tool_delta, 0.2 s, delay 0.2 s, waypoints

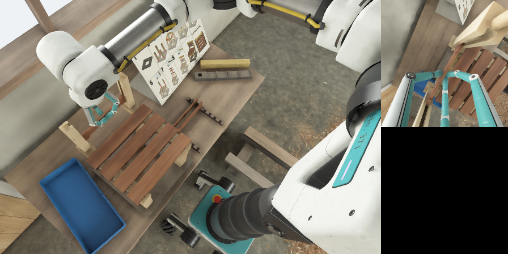R -208 700 328, 2 100 3, 78 0 -63, 2, tips 0 -11 198, 5 4 198, -3 4 199. Base. Camera 966, 7 92 40, 100 -8 0

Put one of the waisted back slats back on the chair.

R500500500500500500498t500501500i500500501m500500501 B500500500
